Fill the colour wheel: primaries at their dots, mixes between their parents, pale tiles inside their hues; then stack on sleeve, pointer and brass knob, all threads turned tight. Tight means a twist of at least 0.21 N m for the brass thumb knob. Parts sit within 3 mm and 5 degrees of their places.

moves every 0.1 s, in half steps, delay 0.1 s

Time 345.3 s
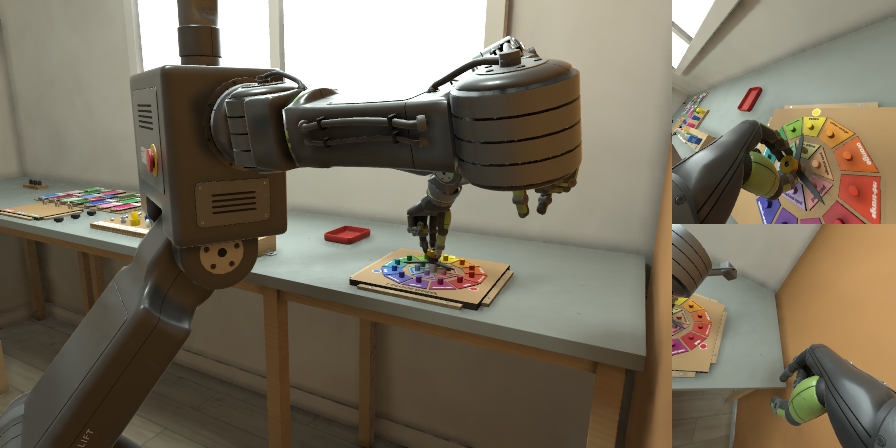C514 R573541434500600500587500550013t515527624i515567625m507544574r490540566l478539560e533505349 L553579512500600500525500403023t515473625i525436626m506435625r490460566l479461559e497520531

Lm500505500
Lt501488497i499507499m500504498r500500499
Lt502478493i498512497m500508496r500500497l500500498
L498498501500502500500t502477493i498512497m500508496l501500497
L498498501500518500500t502477493i498513497m499509496r500500497
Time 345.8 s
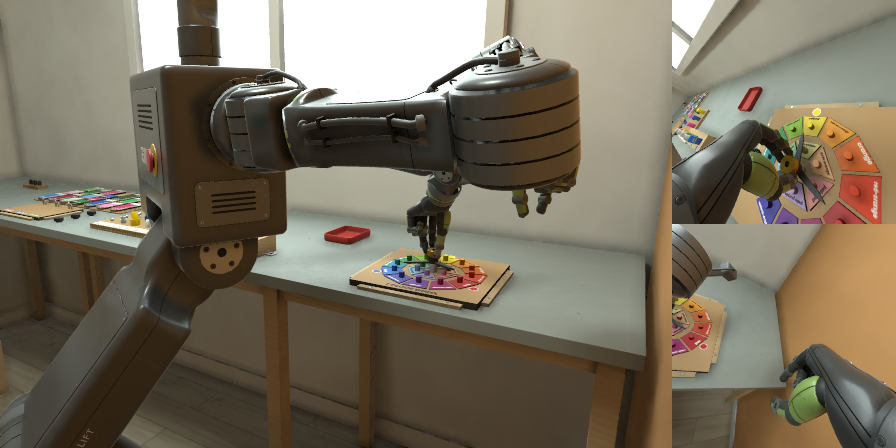C514 R573540434500600500587500550013t515527624i515567625m507544574r490540566l478539560e533505349 L553579512500600500525500403021t515472624i524436625m506437625r490460565l479461559e497520531

L498498501499540498500i498512496r500500497l501499497
L498498504499552498500i498513496m500510496r500500497
L498500504500554500500r500500497l500500498
L499500503500554500500r500499497l500500498e484482535
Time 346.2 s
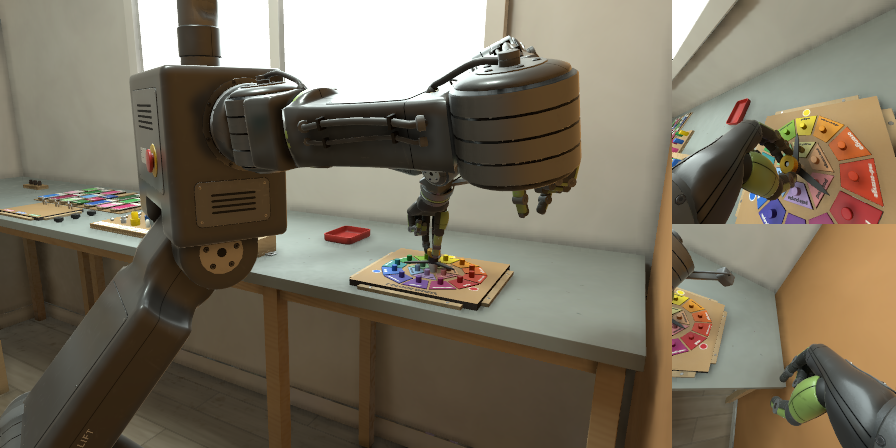C514 R573540434500600500587500550013t515527624i515567625m507544574r490540566l478539560e533505349 L553579512501600500500500400020t515471624i524436626m506438625r490460561l479460555e495519536

L498500501500554500500t503475491i497513496m499511495l500500498
L498500501500556500500t503472489i497515495m499512494r500499498l500499498
L499500503500556500500t504469488i497516494m499513494r500499498
L499500503499556498500i497517494l500499499e476486538
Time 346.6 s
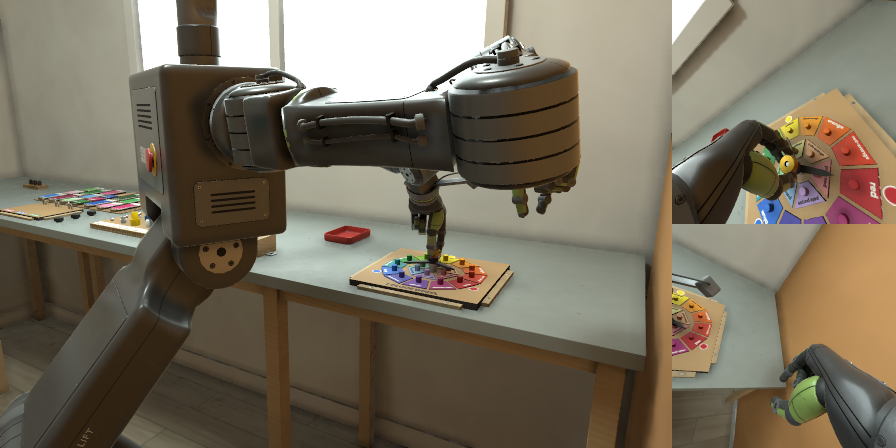C514 R573540434500600500587500550013t515527624i515567625m507544574r490540566l478539560e533505349 L553579512500600500460500408019t515471624i524436626m506438625r490459558l479460552e491516544

L499500503499554498500r499499499l500499499
L498502501500554500500r499499499
L498502501500556500500
L498502501499556498500e471486534
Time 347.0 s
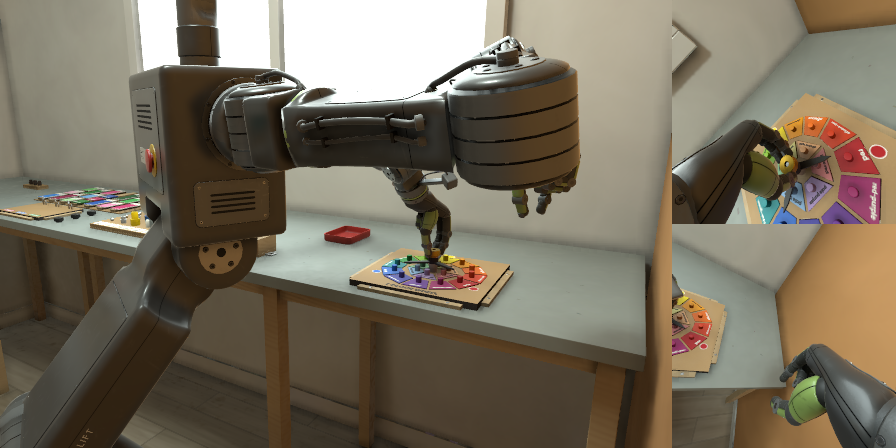C514 R573540434500600500587500550013t515527624i515567625m507544574r490540566l478539560e533505349 L553579512500600500426500432019t515471624i524437625m505438625r490458556l478459551e485513552

L498502501499556498500
L498502501498556501500
L498502501498556501500
L498502501499554498500t501469488r500499500
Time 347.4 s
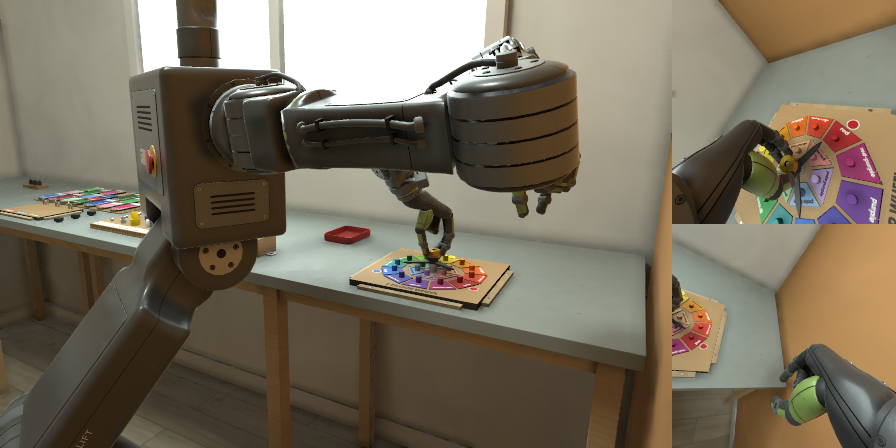C514 R573540434500600500587500550013t515527624i515567625m507544574r490540566l478539560e533506349 L553579512500600500405500469019t516471624i524436626m505439625r490458556l478459551e479511559

L497502499499554498500
L497502499500556500500e485486514
L497502499498558501500
L497502499498556501500
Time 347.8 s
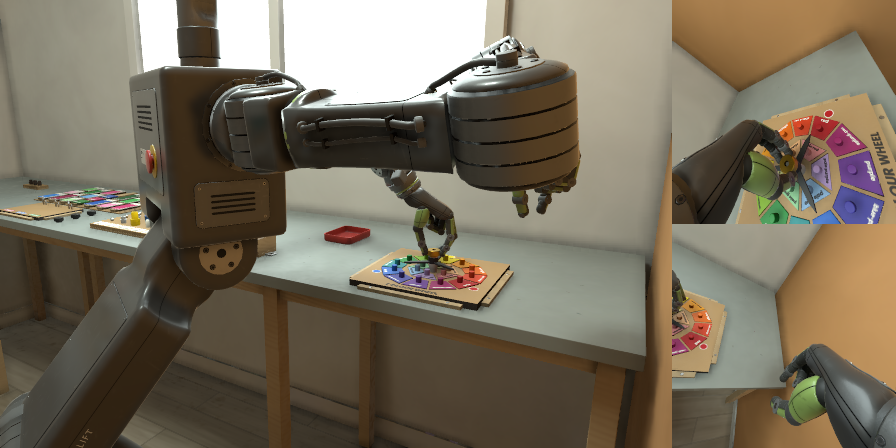C514 R573540434500600500587500550013t515527624i515567625m507544574r490540566l478539560e533506349 L553579512501600500400501510019t516471624i524436626m505439625r490457556l478459551e474509564

L497502499500556500500
L496502498500556500500t499470488
L496502498500554500500
L496500498497542499500
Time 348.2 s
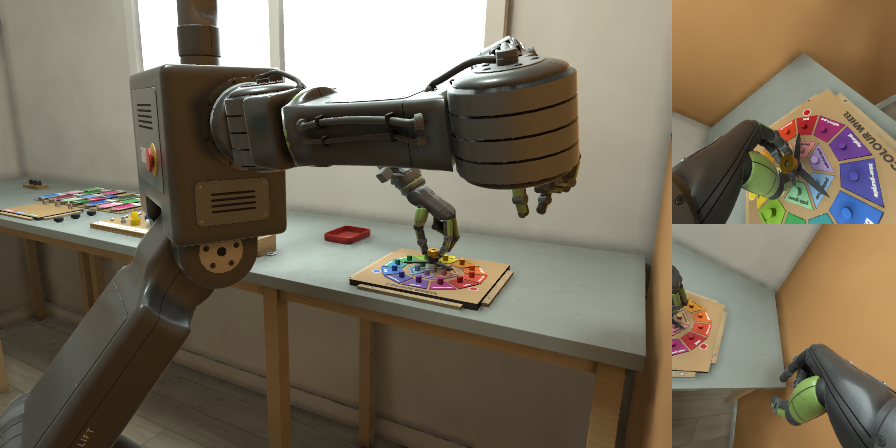C514 R573541434500600500587500550013t515527624i515567625m507544574r490540566l478539560e533505349 L553579512500600501413500549018t518471624i524436626m505439624r490457556l478459551e473507565

L497498499500484500500t496470487m501511495
hold
L497498499500486500500
Lt496471488
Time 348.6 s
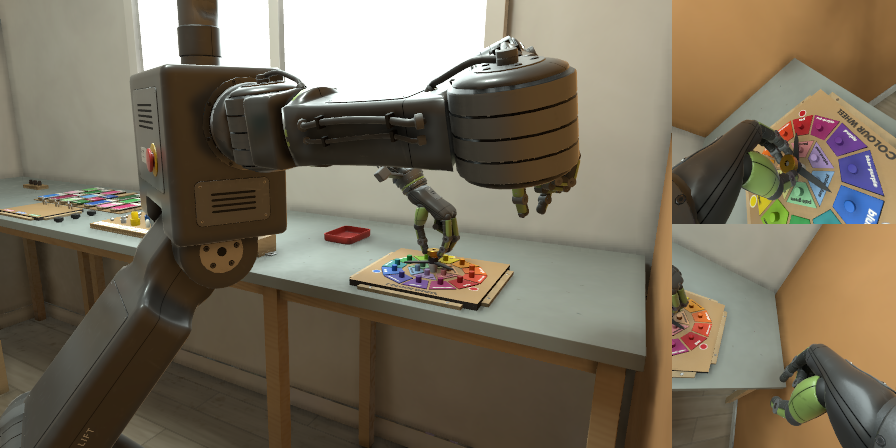C514 R573540434500600500587500550013t515527624i515567625m507544574r490540566l478539560e533505349 L553579512500600501414500552019t517471624i524436626m505439625r490457556l478459551e473507565

hold
L497498499500504500500
L496500498498516501500
L496502498498526501500
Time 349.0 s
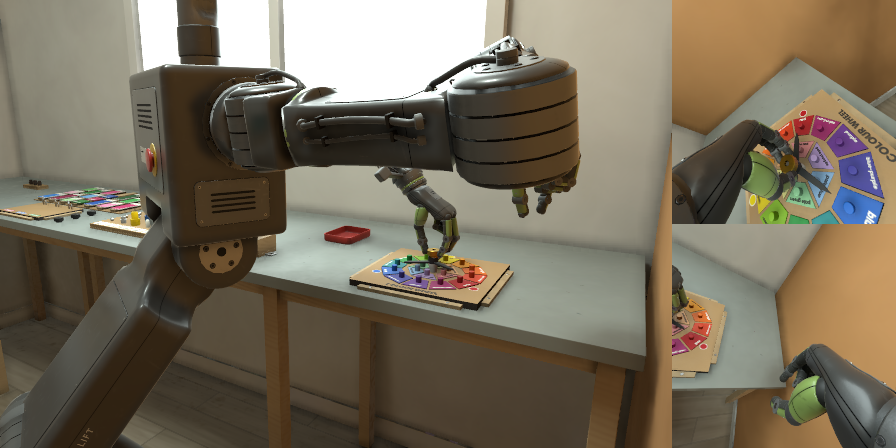C514 R573540434500600500587500550013t515527624i515567625m507544574r490540566l478539560e533505349 L553579512500600501415500552019t517471624i524436626m505438625r490457556l478459551e473507565

L496502498497530499500
L496502498499528498500
L496502498500520500500t495470488
L495502496501514502500
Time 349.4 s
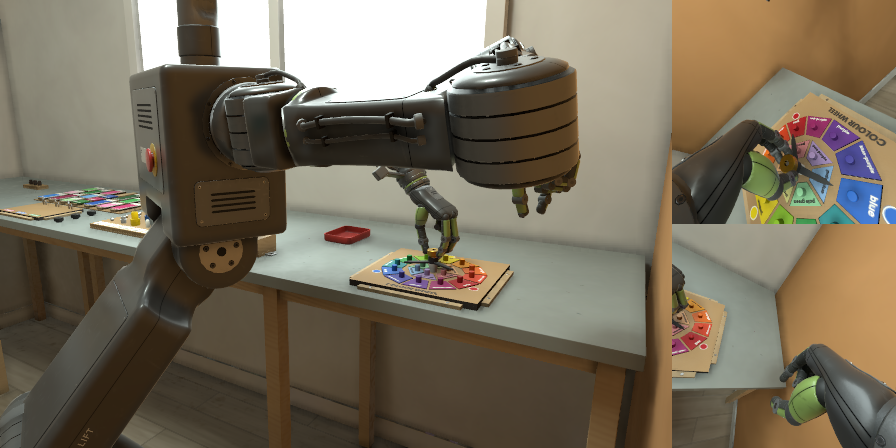C514 R573540434500600500587500550013t515527624i515567625m507544574r490540566l478539560e533505349 L554579512501600499426501567019t518471624i524436626m505439625r490457556l478459551e472512565

L495502496500512500500t493470488m501511495
L495502496500512500500
L496500498500512500500
L495502496500510500500
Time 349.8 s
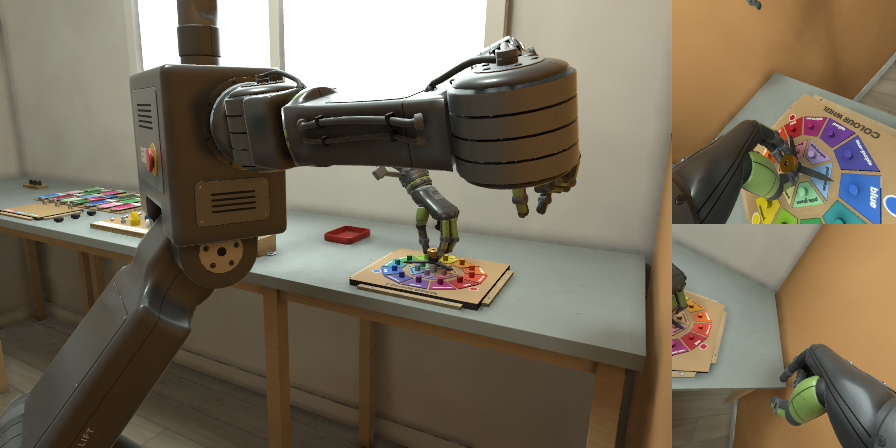C514 R573540434500600500587500550013t515527624i515567625m507544574r490540566l478539560e533505349 L554579512501600500431501572019t518471624i524436626m506439625r490457556l478459551e473514564

L492500495t501472489m499509496
Lt514478492i498515495m499509496
Lt516482494i498517495m499510496
hold
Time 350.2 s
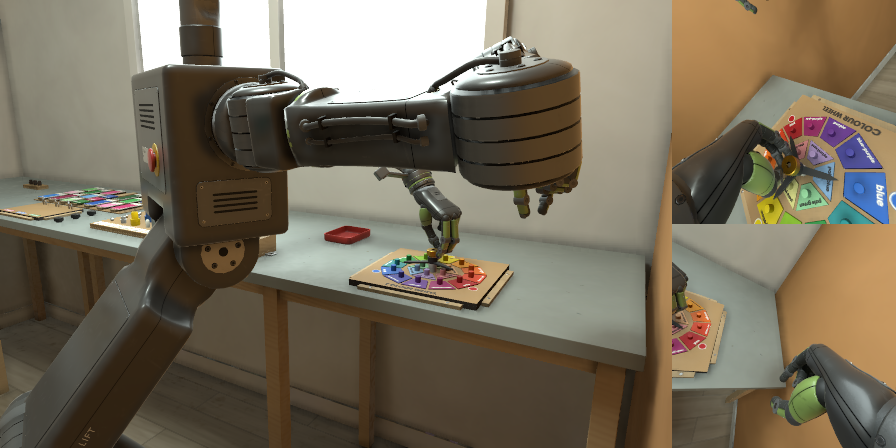C514 R574541434500600500587500550013t515527624i515567625m507544574r490540566l478539560e533505348 L555580512501600500434501575000t501457619i524439625m506444623r490457556l478459551e473515564

L488500496499502503500t516481493i496518494m499510495
Lt516480492i495519493m499511495
hold
Lt513488495i497518493m500512494
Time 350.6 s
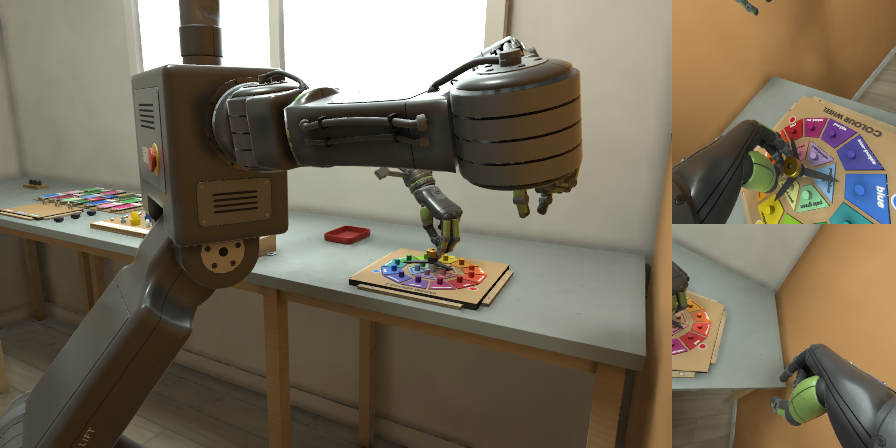C514 R573541434500600500587500550013t515527624i515567625m507544574r490540566l478539560e533505348 L555579512501600499434501575000t505449617i524441626m505445624r490457556l478459551e473515564

Lt513487495
Li496518493m501514493
L496498500500500500500
Lt512487495i495518493m499516492
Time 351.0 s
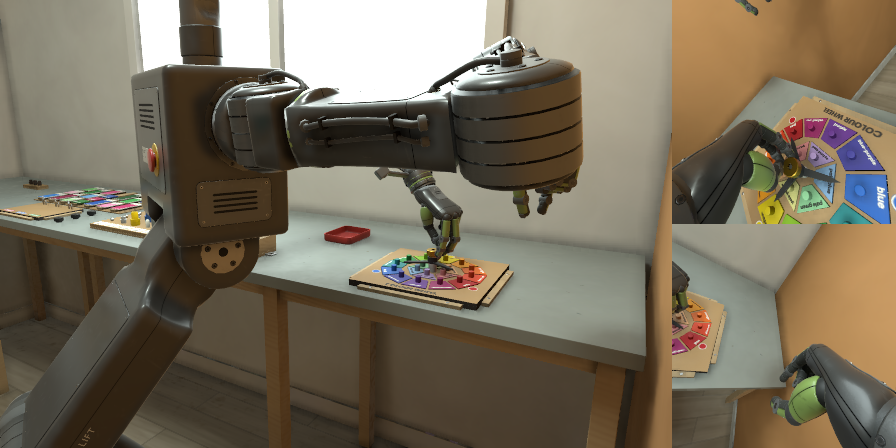C514 R573541434500600500587500550013t515527624i515567625m507544574r490540566l478539560e533505348 L555579512501600499434501575000t505448617i526442626m506443625r490457556l478459551e473515564

hold
L492498502t512486494i495517493
L497498502500500500500i495518493
L497498502m499517491
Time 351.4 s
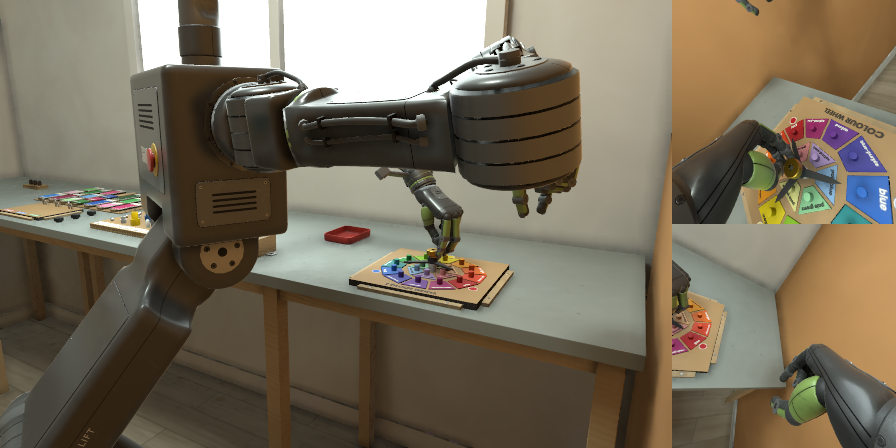C514 R573540434500600500587500550013t515527624i515567625m507544574r490540566l478539560e533505349 L555579511502600499434502575000t506448618i524443626m506443626r490457556l478459551e474515563

hold
Lt510487493m498517491
hold
Lt510488492m497517491
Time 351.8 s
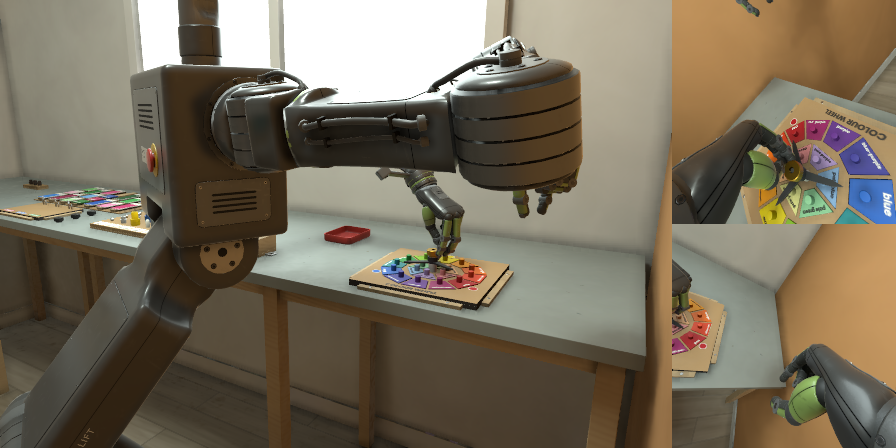C514 R573541434500600500587500550013t515527624i515567625m507544574r490540566l478539560e533505349 L556579511502600499434502575000t508447618i525447625m507442627r490457556l478459551e474515563

Lt509494495i496510495m500512493r500500501l500500501
Lt506512502i499497499m504498498r500502504l500500503
L491498505t504530506i501484501m505487501r500502508l501502507
Lt503534508i500486501m501485501r500501504l501501504
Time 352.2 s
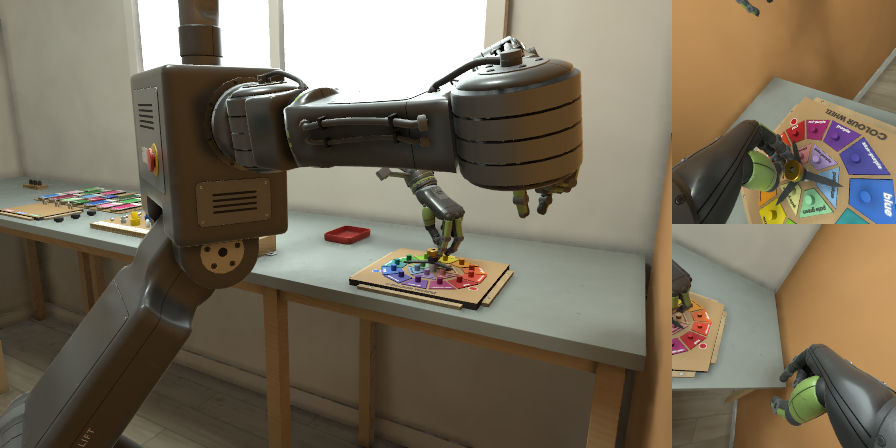C514 R574541434500600500587500550013t515527624i515567625m507544574r490540566l478539560e533505349 L556579511502600499434502575000t510447615i524446625m504441626r490458558l478459552e474515563

Lt502538508i499485500m501487500r500500502
Lt504540508m501494499r500500502l500500502
Lt506542508i500496500l500500502
Lt508544507m501500500r500500502
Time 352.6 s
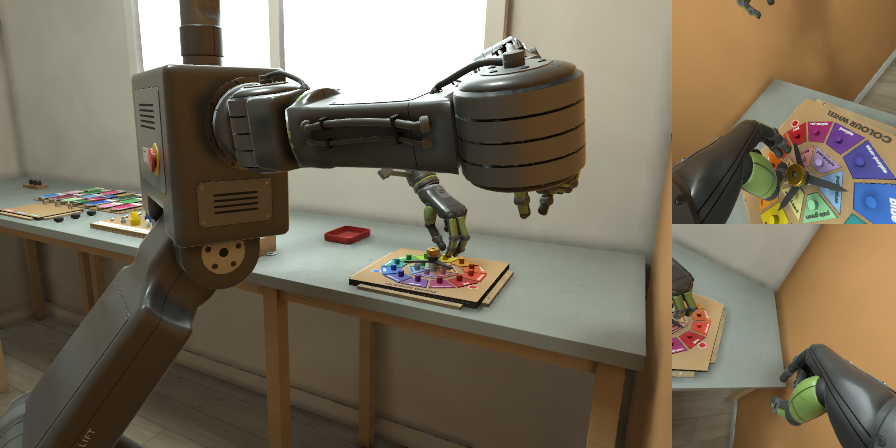C514 R574541434500600500587500550013t515527624i515567625m507544574r490540566l478539560e533505349 L557578510503600498435503576015t509457616i523428625m506426626r490459563l478460557e475515563

Lt510545506m500501500l500500501
Lt513544505r500501501
Lt518538502
Lt503497501l501501501
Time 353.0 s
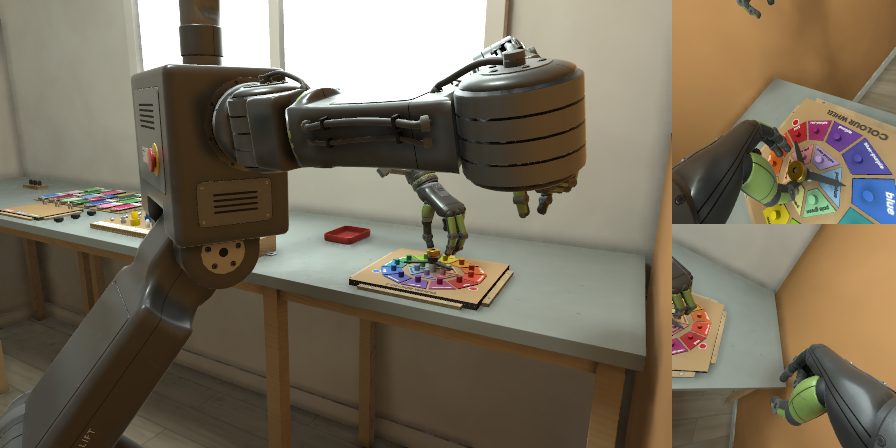C514 R573540434500600500586500550013t515527624i515567625m507544574r490540566l478539560e533505349 L555579512502600499435502576052t516494624i524427626m506426626r490459565l478460559e474515564

Lt495480501
Lt493478501
Lt496487499
hold
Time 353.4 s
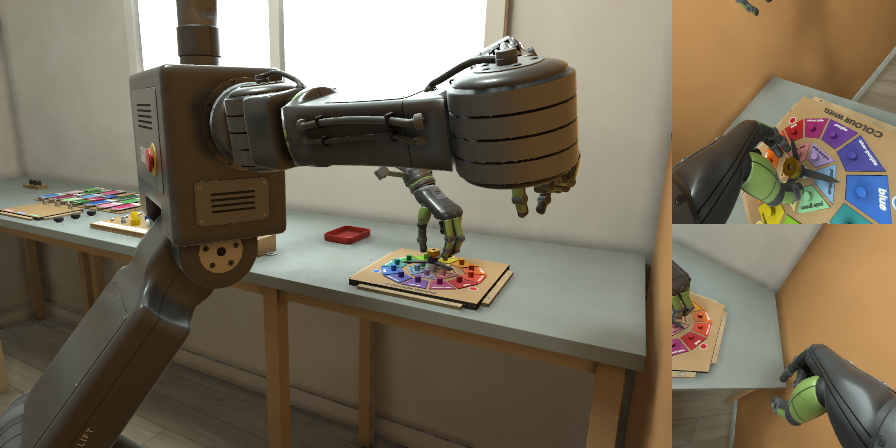C514 R573541434500600500586500550013t515527624i515567625m507544574r490540566l478539560e533505349 L555579512501600499434502575043t517485625i524427626m506427626r490460566l479461560e474515563

L497496502500500500500
L497496502501500502500t499498500
L498496501502500503500t500498500
Lt500498500
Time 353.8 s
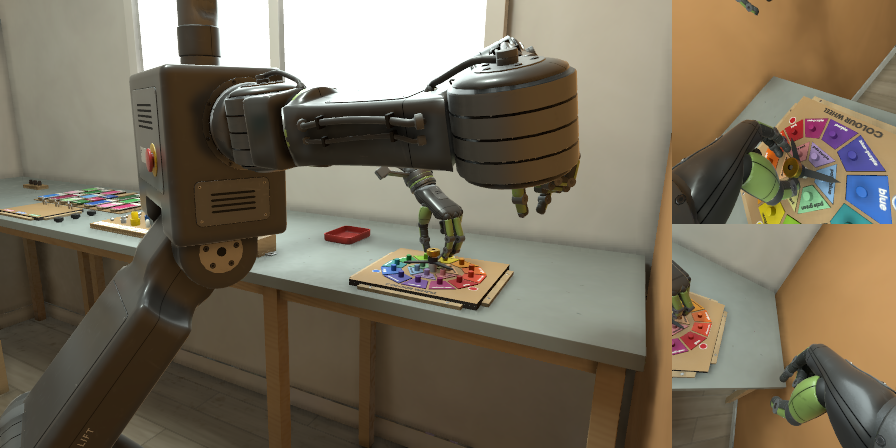C514 R573540434500600500587500550013t515527624i515567625m507544574r490540566l478539560e533505349 L555579512501600499434501575038t515480624i524427626m506427626r490460566l479461560e474515563

Lt500499500
hold
hold
hold
Lt500498500
hold
hold
Lt500498499
hold
hold
L497498499
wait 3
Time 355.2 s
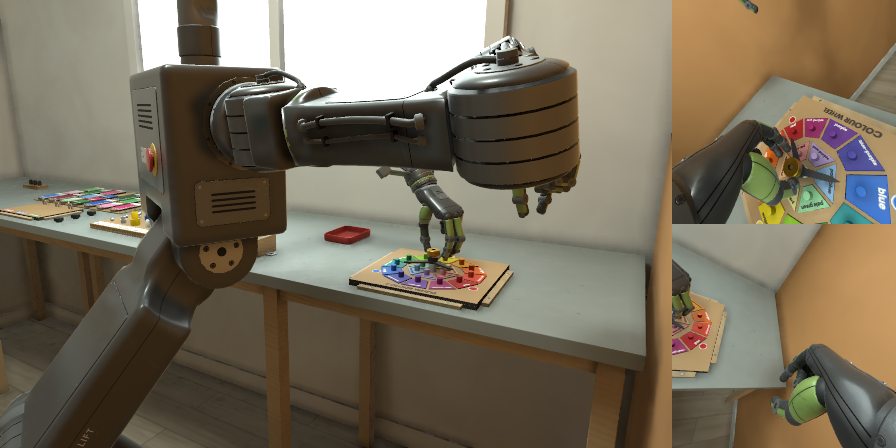C514 R573540434500600500587500550013t515527624i515567625m507544574r490540566l478539560e533505349 L555579512500600500434500575038t515480624i524427626m506427626r490460566l479461560e475515563

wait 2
L483502503t500500501i500506499m500506499
L470506504i500506500
L474506504t500501500i500505500m500506500
L489500502499500498500i500504500m500505500
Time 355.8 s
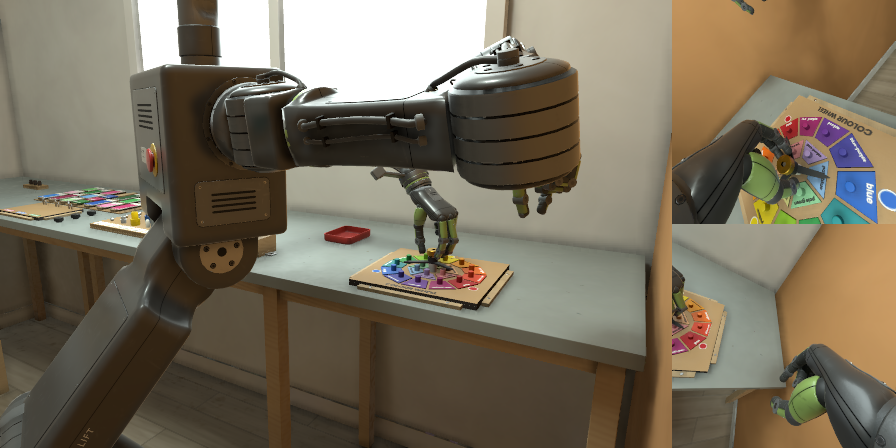C514 R573541434500600500587500550013t515527624i515567625m507544574r490540566l478539560e533505349 L552580512500600500434500575033t515480625i524432625m506431625r490460566l479461560e472515564

Li500505500m500501500
Li500505500
Lt500496500i499501500m500504499
Lt501486498i499505498m500509497r500500498l500500498
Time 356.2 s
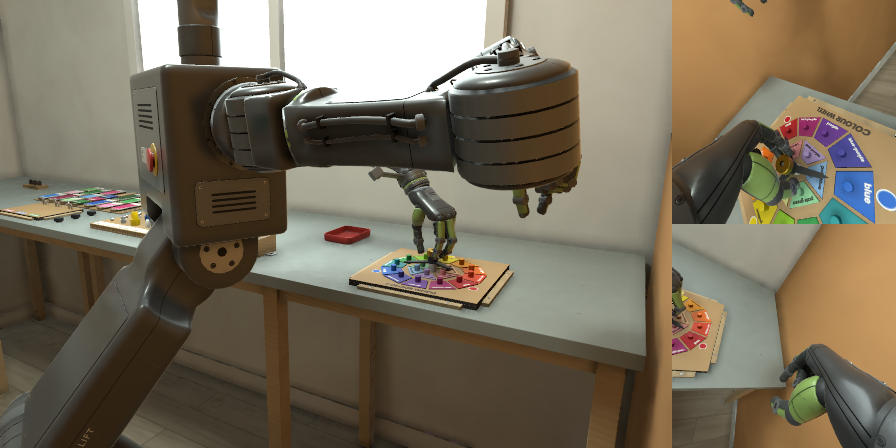C514 R573541434500600500587500550013t515527624i515567625m507544574r490540566l478539560e533505349 L552580512501600499434501575032t515480624i524436626m506430626r490460566l479461560e472515565

Lt502476494i498510496m500514495r500500497l500500497
Lt503472490i498514495m500517493r500500497l501500497
Lt502479492r500500497l501499497
Lt502478492i498514496m500519493r500500497
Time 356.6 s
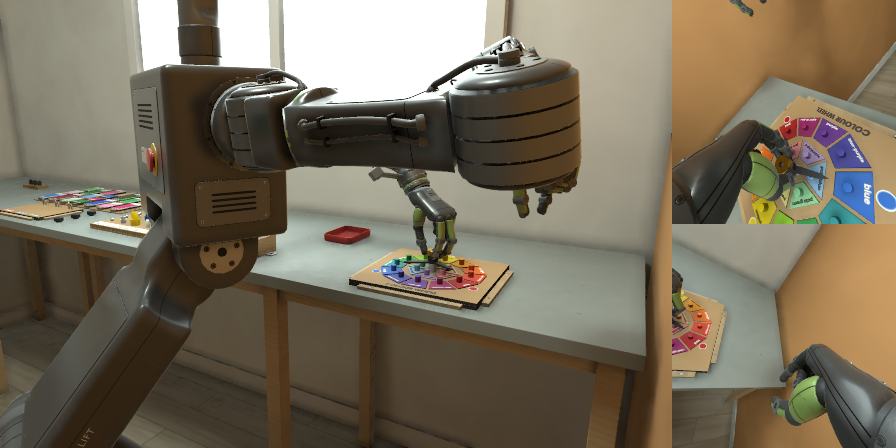C514 R573541434500600500587500550013t515527624i515567625m507544574r490540566l478539560e533505349 L552580512501600499434501575018t516468622i524438625m506432626r490460563l479461557e472515565

Lm499520493r500500497l500500498
Lt501477491i498513496m499521492r500499497l500500498
Lt501476491m499522492l500500498
L498498501500500500500m500523491r500499498l500499498
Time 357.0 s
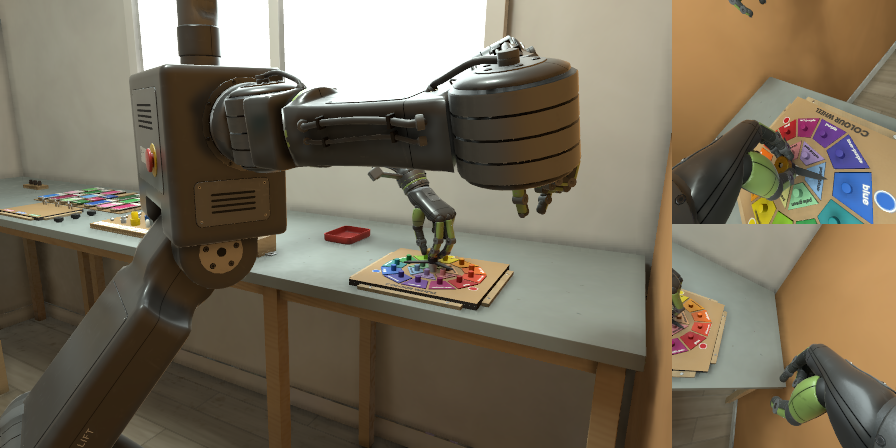C514 R573540434500600500587500550013t515527624i515567625m507544574r490540566l478539560e533505349 L551580511501600499435501576014t516467623i524443624m506432626r490460559l479460554e472515565

hold
Lt501475490m498523490r500499498l500499499
hold
hold
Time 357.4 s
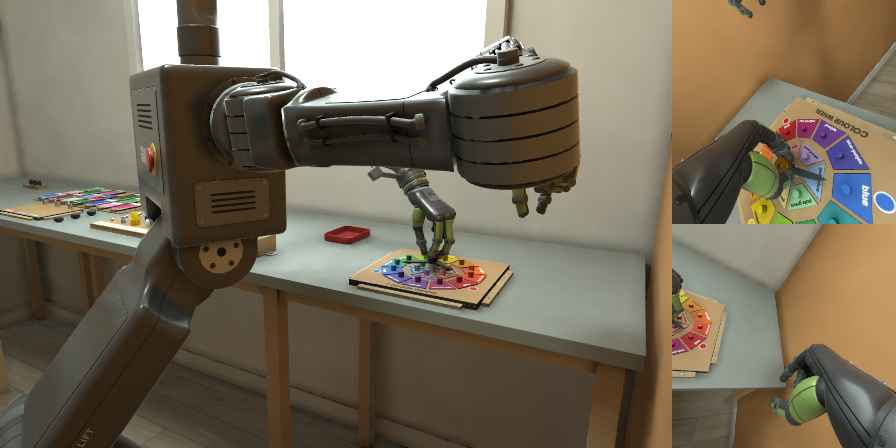C514 R573540434500600500587500550013t515527624i515567625m507544574r490540566l478539560e533505349 L551580511500600499435501576012t516466623i524446623m507433627r490459557l478459552e472515565

Lt501487496i499502499m500512496
Lt500501500i501498501m502500500r500500501
Lt500503500i501495501m501498500
Lt500504500i501494501m501496500
Lt499510501i501486501m500492499r500500502l500500502
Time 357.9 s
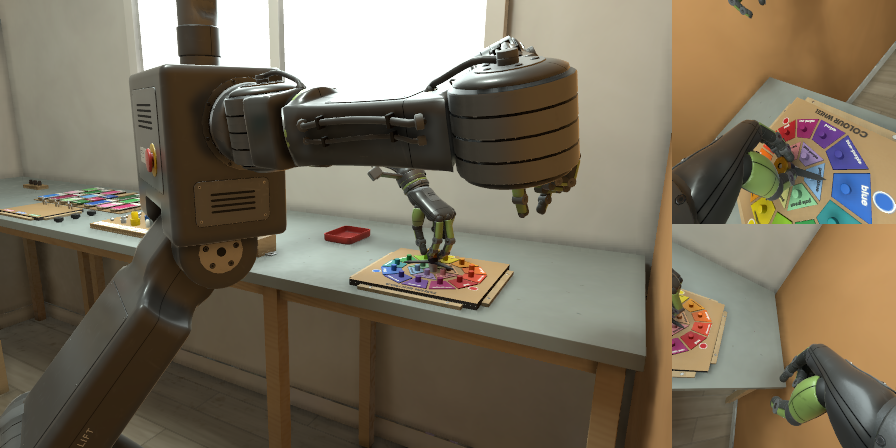C514 R573540434500600500587500550013t515527624i515567625m507544574r490540566l478539560e533505349 L551580511500600499435501576016t516469623i524444624m507431627r490458557l478459552e472515565

Lt499511501i500483501m500493498l500500503
Lt499507501i499486501m499498499r500501506l500501503
Li499495500m499502499
Lr500500504l501502503
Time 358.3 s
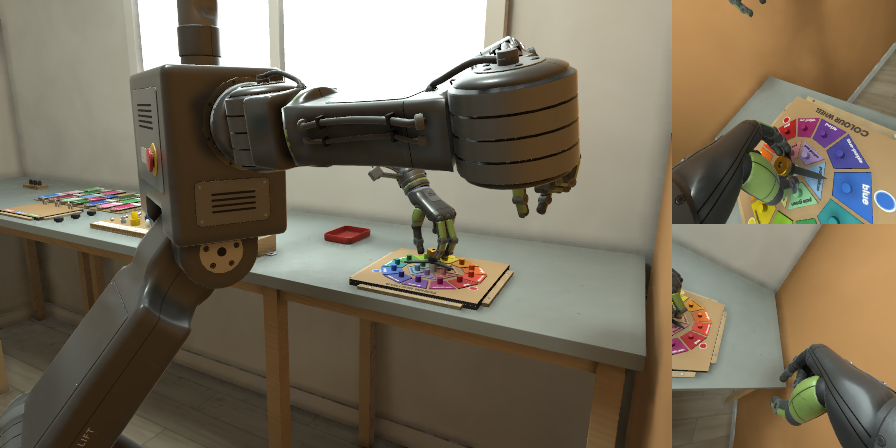C514 R573541434500600500587500550013t515527624i515567625m507544574r490540566l478539560e533505349 L551580512500600499434501576039t515479624i524426625m507425625r490459562l478460555e472515565

Li500501500r500500502l501501503
Lm500501500r500500502l501501504
Ll500500502
hold
hold
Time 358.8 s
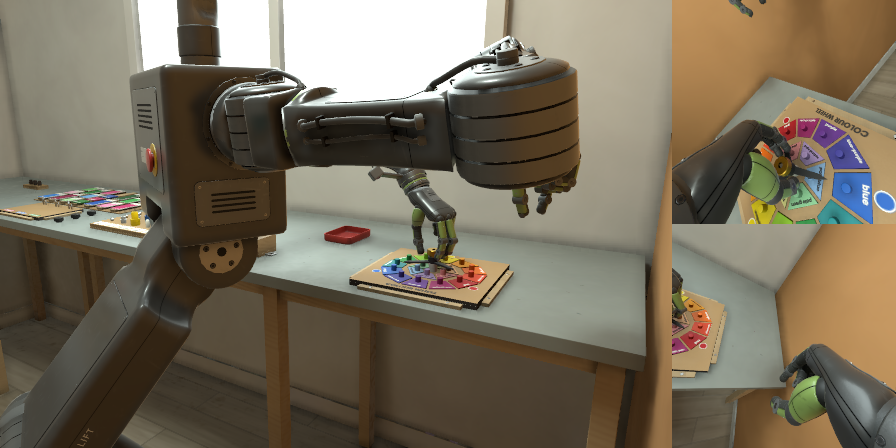C514 R573540434500600500587500550013t515527624i515567625m507544574r490540566l478539560e533505349 L551580511500600499435501576037t515479624i524427625m506427625r490459566l479461559e472515565

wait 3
L506496506t500495500i500504500m500504500
L512496512503500501500
L509496507t500495500i500504500m500504500
Lt500496500i500504500m500504500
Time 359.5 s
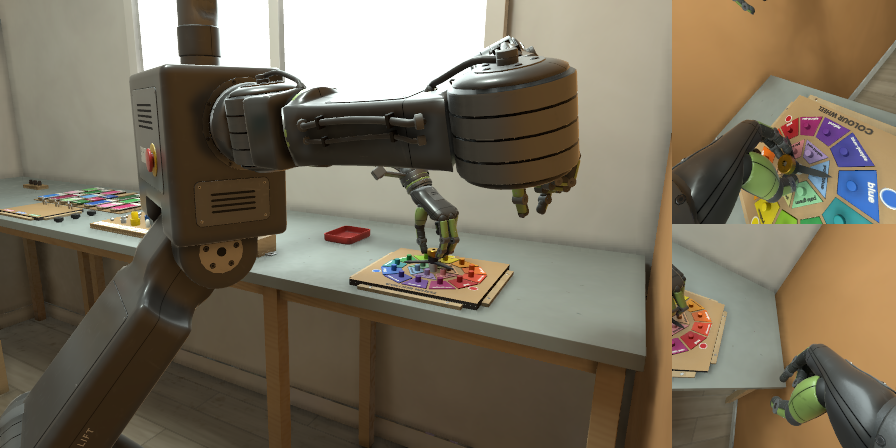C514 R573540434500600500587500550013t515527624i515567625m507544574r490540566l478539560e533505349 L553580513500600500435500576029t515475624i524431625m506431625r490459566l479461559e473515564

Lt500496500i500504500m500504500
L497498502t500501500i500504500m500504500
Lt500501500i500499500m500505500
Lt500494498i499502499m500502499
Lt501481495i499508498m500507497r500500498l500499498
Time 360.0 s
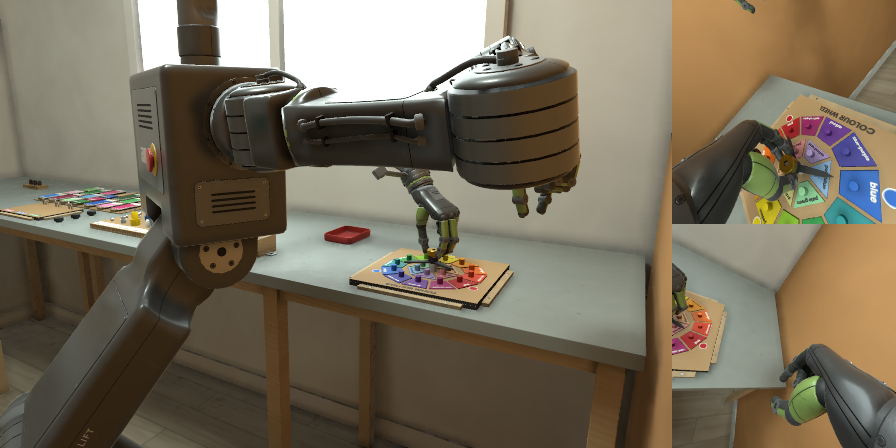C514 R573541434500600500587500550013t515527624i515567625m507544574r490540566l478539560e533505349 L553579513500600500435500576024t515474625i524433625m506436626r490459566l479461559e473515564

Lt502476492i499512497m499510495r500500497l501500497
Lt502478493l501499497
Li498511497m499511496r500500497l501499498
Lr500500497l500500498
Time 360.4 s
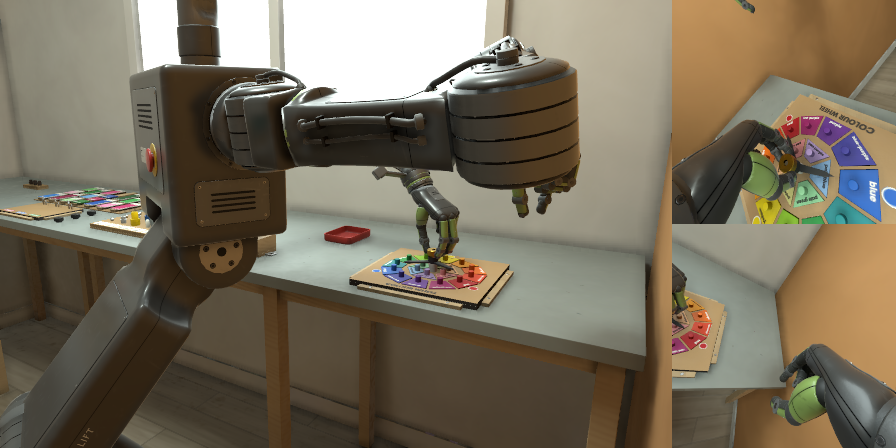C514 R573540434500600500587500550013t515527624i515567625m507544574r490540566l478539560e533505349 L553580513500600500435500576020t515470624i525435625m506436625r491459563l479460556e473515564

Lm500510496l500500498
Lr499500497l500500498
L498498501500502500500
L498498501500512500500r500499497l500499498
L498498501500522500500
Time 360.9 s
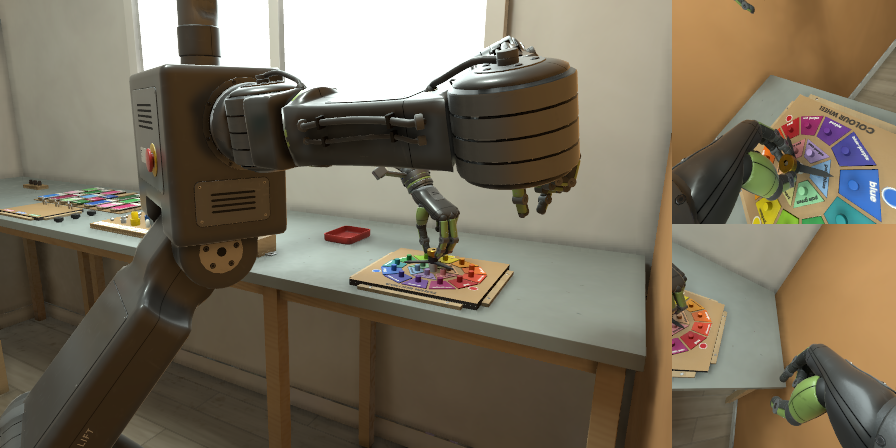C514 R573540434500600500587500550013t515527624i515567625m507544574r490540566l478539560e533505349 L553580513500600500435500576020t515470624i524435625m506436625r490460559l479460553e473515564

L498498501500526500500
L497496499500528500500r499499499l500499499
L497496499500528500500t500476491i498513496m500510496
L497496499499526498500t500473490i498515495m500512495r500499499
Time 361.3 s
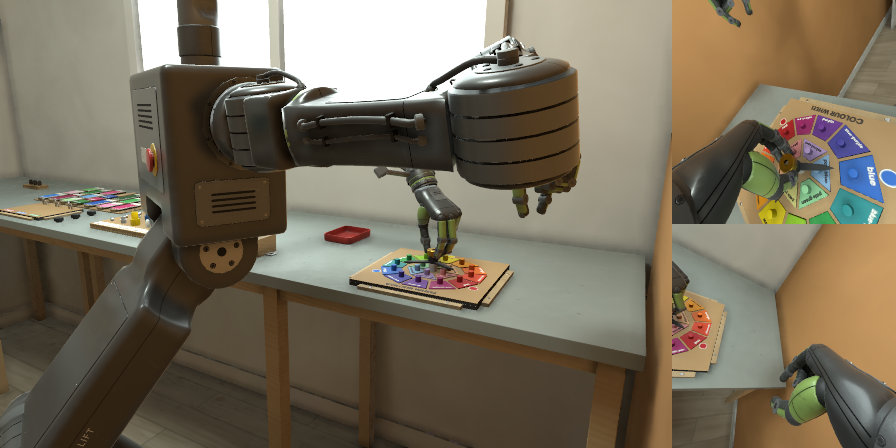C514 R573541434500600500587500550013t515527624i515567625m507544574r490540566l478539560e533505349 L553580513500600501450499586020t518470624i524434625m506437625r490458557l478459552e475518562

L495496499499518498500t499470487i498517494m500513494r500499499
Lt497470488m500512495
hold
Lt496471488
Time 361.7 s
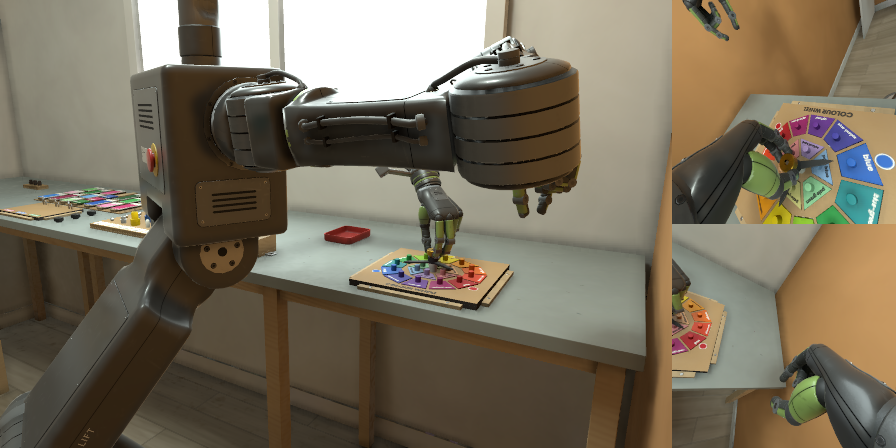C514 R573541434500600500587500550013t515527624i515567625m507544574r490540566l478539560e533505349 L553580513500600500461500592019t519469624i524434625m506438624r490457556l478458551e477520560

hold
hold
L496498500500510500500
L496496500500522500500t495471487
L496496500500526500500e524498481
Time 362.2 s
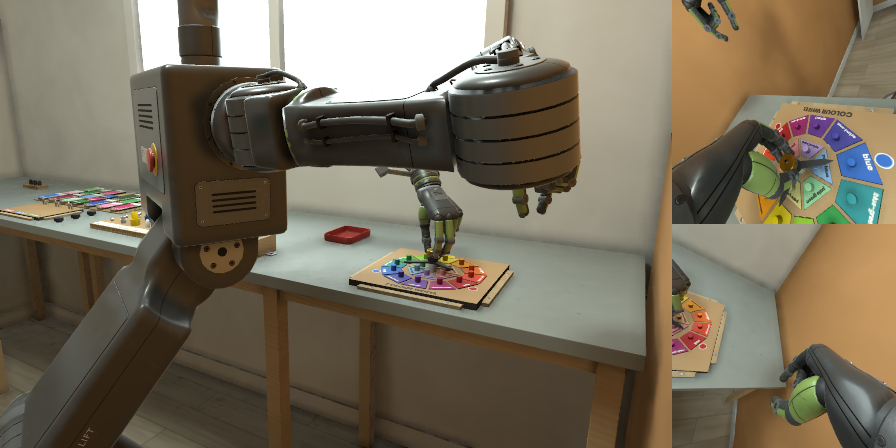C514 R573540434500600500587500550013t515527624i515567625m507544574r490540566l478539560e533505348 L553580513500600500463500593019t519469624i524434625m506438625r490457556l478458551e477520560

L497496499500524500500
L496496500500516500500t493472488
L496496500
hold
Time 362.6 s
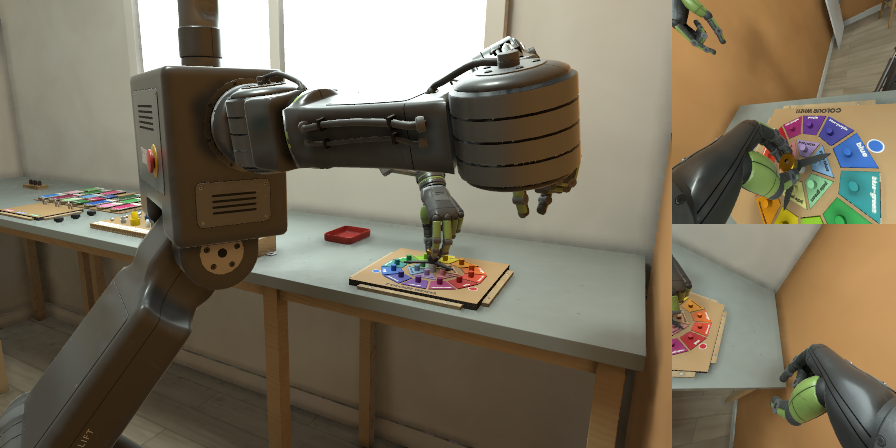C514 R573541434500600500587500550013t515527624i515567625m507544574r490540566l478539560e533506349 L553579513500600500478500598018t520469624i524434625m505438625r490457556l478458551e480520557

hold
L496498500500500500500t491472488
hold
hold
hold
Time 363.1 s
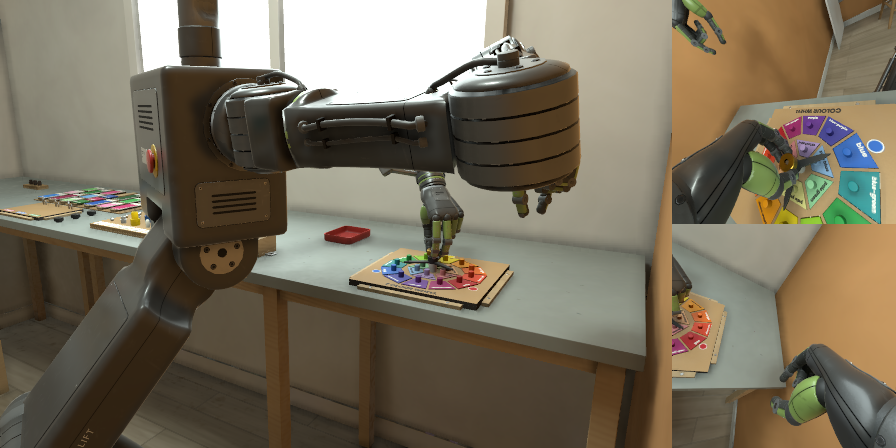C514 R573540434500600500587500550013t515527624i515567625m507544574r490540566l478539560e533506349 L553580513500600500477500597018t519469624i524434625m505438625r490457556l478458551e480520557

Lt490472488
Lt493480492i498512496m500508496
L496496500500500500500t498494498i499504499m500503499
Lt500501500i500499500m500499500
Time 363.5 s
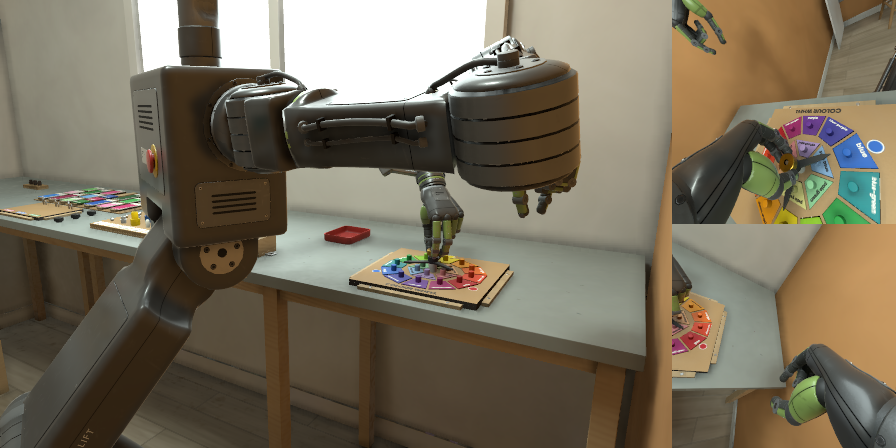C514 R573541434500600500587500550013t515527624i515567625m507544574r490540566l478539560e533506349 L553580513500600500477500597019t519470624i524434625m505437625r490457556l478458551e480520557

Lt500503500i500497500m500497500
L497494502t499505500i500495500m500494500r500500501
L498480501t497511500i500491500m501489500r500502503l500500503
L498464501500502500500t497508500i500495500m501490500r500502506l501502505
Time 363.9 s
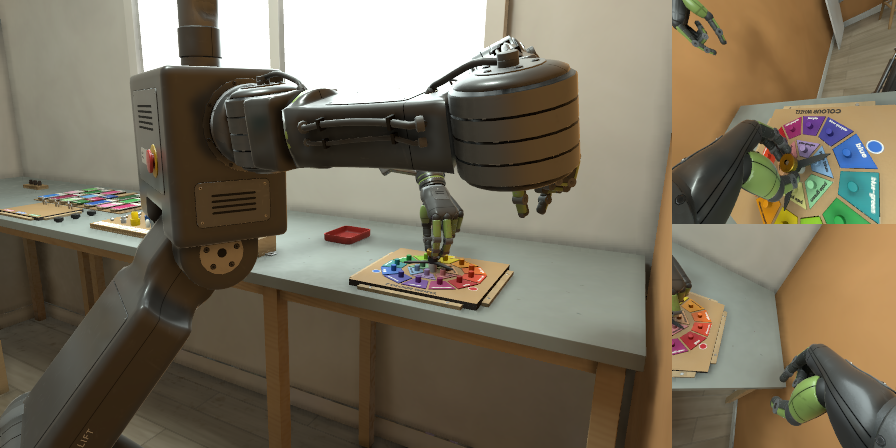C514 R573540434500600500587500550013t515527624i515567625m507544574r490540566l478539560e533506349 L553579513500600500477500597029t519474624i524429625m505432625r490458557l478458551e480520557

L495448503500500500500t497505500m501495500r500501504l501503504
L490436511500494500500t498506500i500496500m501495500l500502504
L474432530500480500500r500500502l500501504e464458538
L455432550500466500500m500497500l500500503
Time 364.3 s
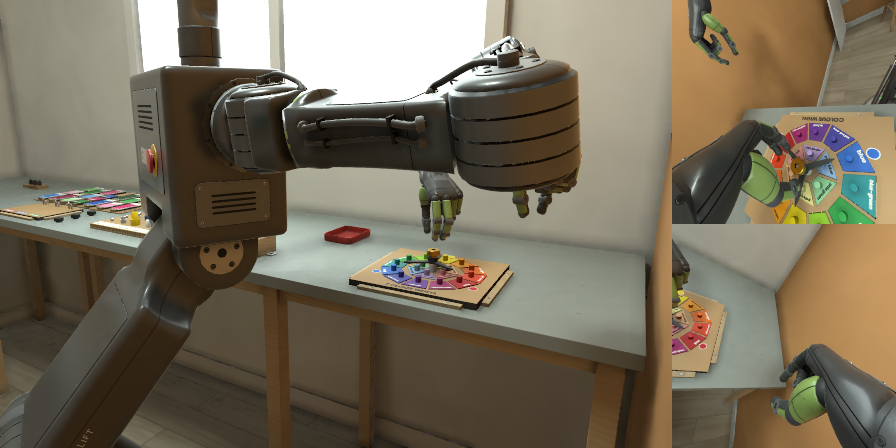C514 R573541434500600500587500550013t515527624i515567625m507544574r490540566l478539560e533506349 L552567514500600500474500597046t516484624i524423625m506422625r490459561l478461557e479516559

L436434576500448500500r500500502
L422434591500438500500r500500502
L416434594500434500500r500500502e367452558
L421442587498436501500r500500502e375456540
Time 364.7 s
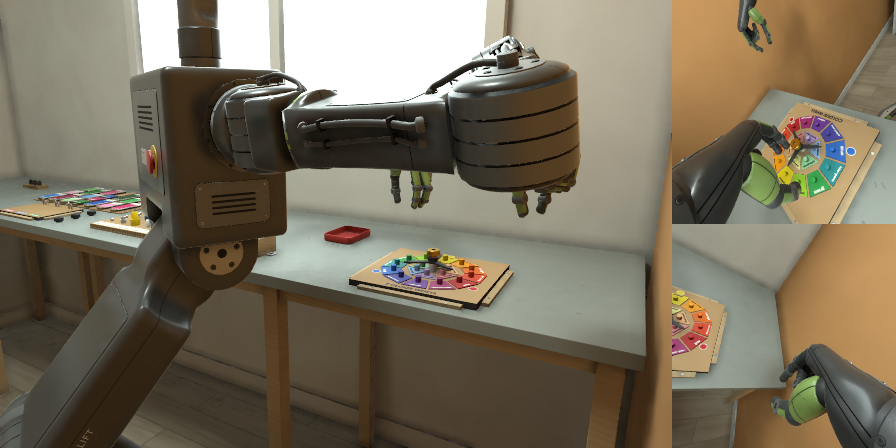C514 R573540435500600500586500550013t515527624i515567625m507544574r490540566l478539560e533506349 L538553531501600500439500579050t515486624i524421625m506421625r490459564l478461559e458506574

L432456578498442501500
L444474566499452503500
L457488549501464502500
L470496532501478502500
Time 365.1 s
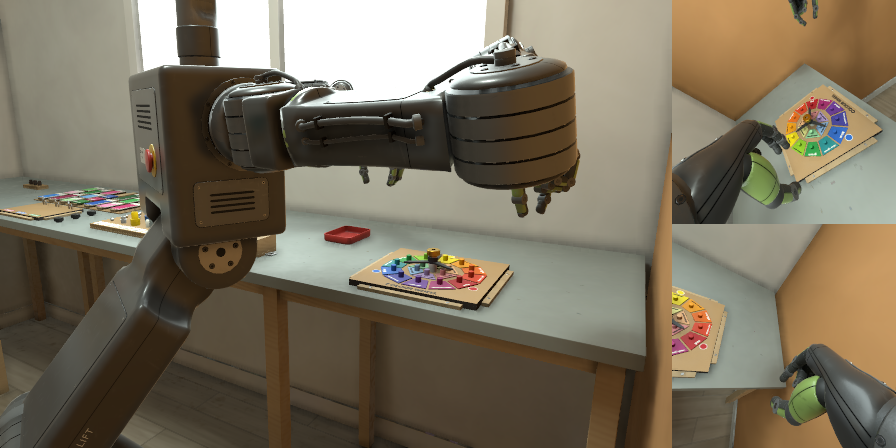C514 R573540434500600500587500550013t515527624i515567625m507544574r490540566l478539560e533506349 L524545547501600500413501549050t515486624i524421625m506421625r490459566l478461559e433500580

L483498519501488502500
L493498509500494500500
hold
hold
